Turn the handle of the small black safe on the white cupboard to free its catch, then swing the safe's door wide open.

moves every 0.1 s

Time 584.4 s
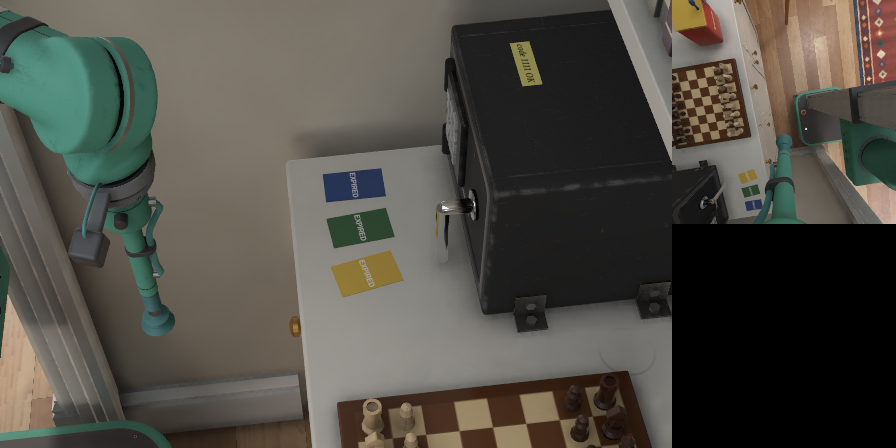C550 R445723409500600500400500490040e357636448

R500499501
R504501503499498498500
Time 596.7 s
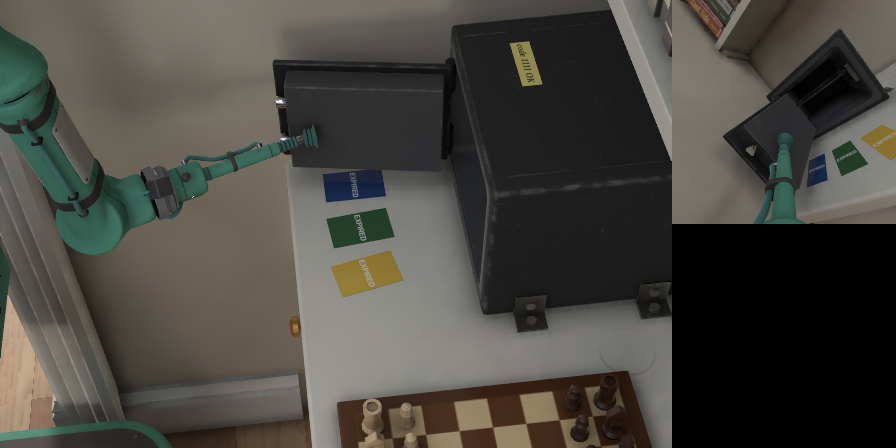C550 R479769517590500543537550422040e386676471

R498500507
hold
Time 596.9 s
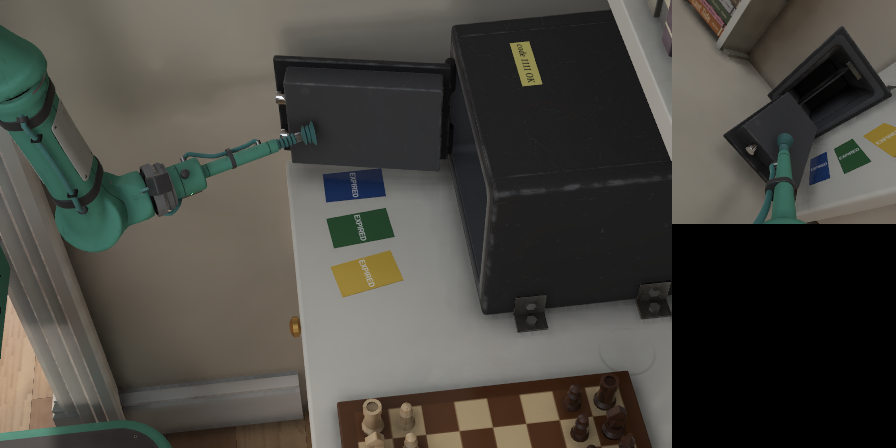C550 R478769518590500543537550422040e386676472

R500499500
hold
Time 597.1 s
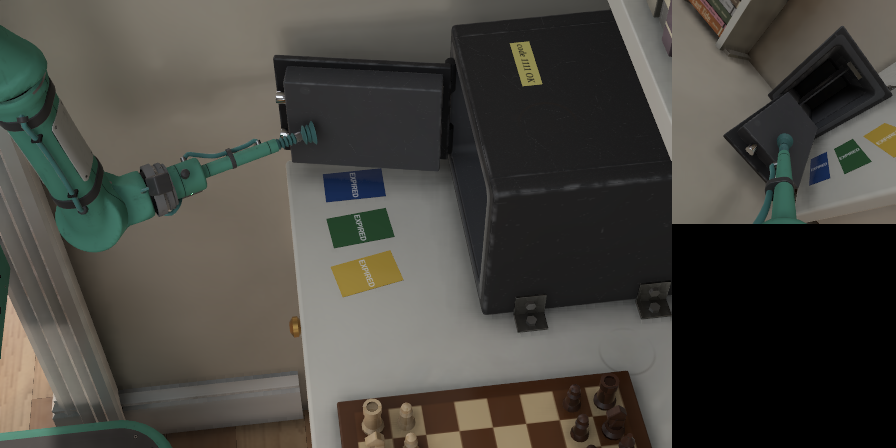C550 R478769518590500543537550422040e386676472

R499498497
R497494489
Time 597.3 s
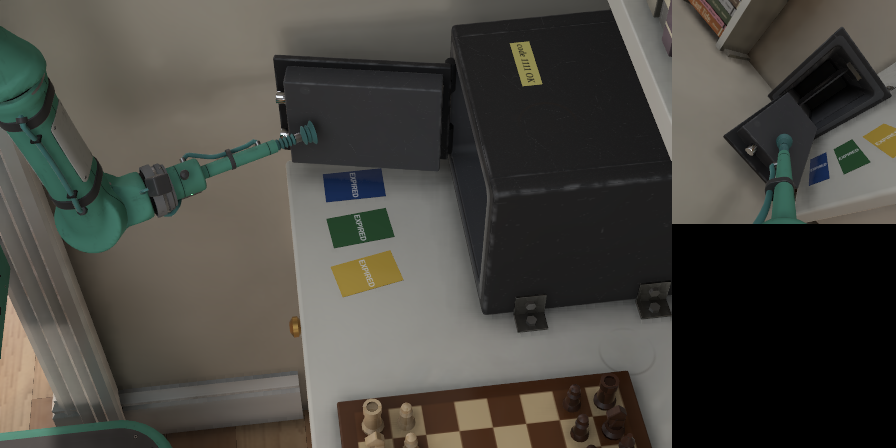C550 R478768517590500543537550422040e386676472

R494488480
R492483470
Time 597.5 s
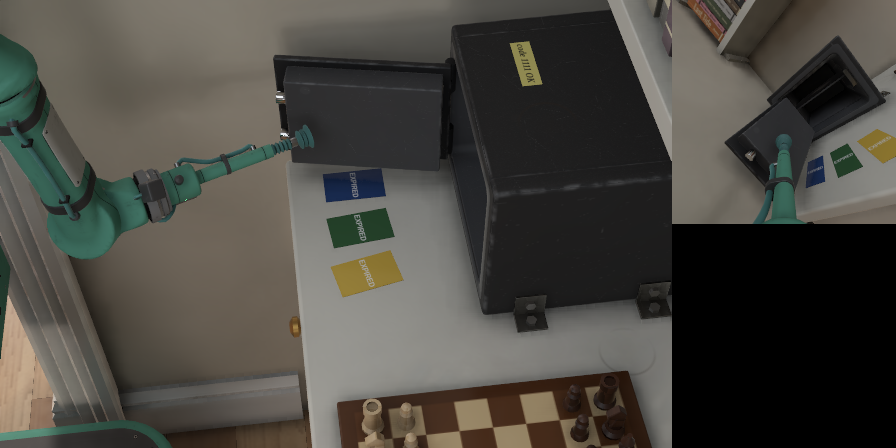C550 R477766513590500543537550422040e385673469

R491481466
R491483469
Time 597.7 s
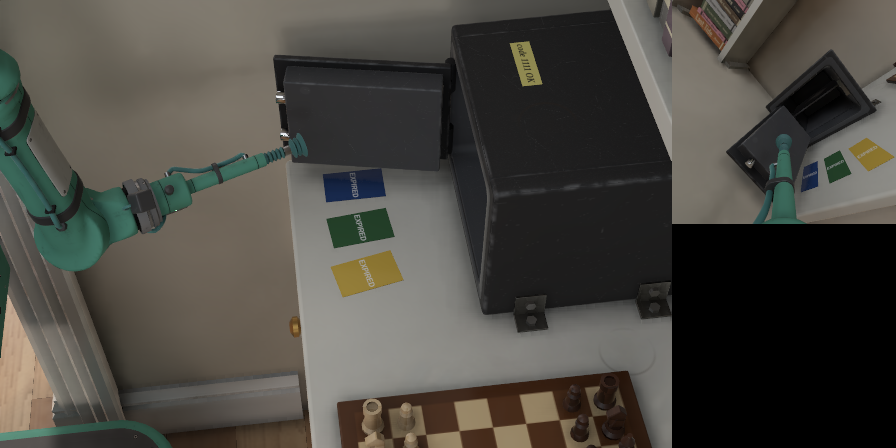C550 R475762505590500543537550422040e382669463

R493487477
R497493488
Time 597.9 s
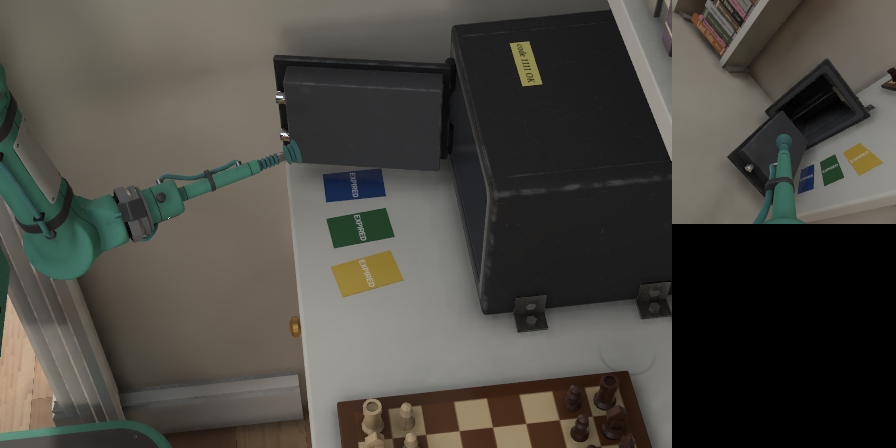C550 R474759500590501544537550422040e379666460

hold
R500499501
